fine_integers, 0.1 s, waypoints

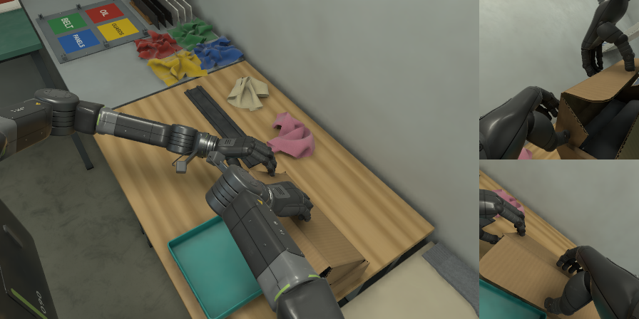R 503 -34 169, 7 -1 -100, 100 -2 7, 63, tips 15 8 124, 21 85 125, 4 86 125, -13 86 122, -28 88 109. L 563 103 124, 42 -62 -67, -58 38 -72, 34, tips 14 -22 124, 21 -72 125, 4 -69 125, -12 -67 122, -28 -69 109. Base. Camera 204 -342 841, 36 55 -76, 84 -54 0
50274,-3414,16946,22054,21584,702,6320,1529,751,12430,2141,8548,12529,409,8593,12512,-1291,8609,12166,-2771,8794,10925,56255,10311,12381,-11572,25014,-12201,3372,1445,-2203,12427,2137,-7212,12531,416,-6939,12498,-1238,-6740,12169,-2777,-6944,10943,0,0,0

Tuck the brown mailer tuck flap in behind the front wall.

50054,-3484,16184,21391,20947,2033,4242,1525,1675,12430,2102,8052,12528,384,8325,12513,-1291,8007,12166,-2770,8196,10925,56329,10687,12955,-11567,25011,-12202,3729,1545,-2038,12426,2088,-7270,12528,417,-7218,12498,-1238,-7295,12169,-2752,-7560,10943,8,-21,3
